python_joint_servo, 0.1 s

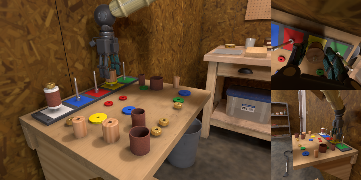R joints 123 39 28 69 -49 -67 32, 889 -506 953, 1 0 -100, -42 -91 0, 59. Torso joints 603. Base. Camera 631 208 1165, 19 -91 -37, -98 -19 -4
arm.servo_j([2.148, 0.677, 0.486, 1.204, -0.855, -1.164, 0.565])
arm.gripper.move(0.059)
torso.move(0.603)
base.move(0.000, 0.000, 0.000)

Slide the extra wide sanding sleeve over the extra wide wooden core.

arm.servo_j([2.151, 0.677, 0.485, 1.205, -0.854, -1.165, 0.565])
base.move(0.000, 0.000, 0.001)
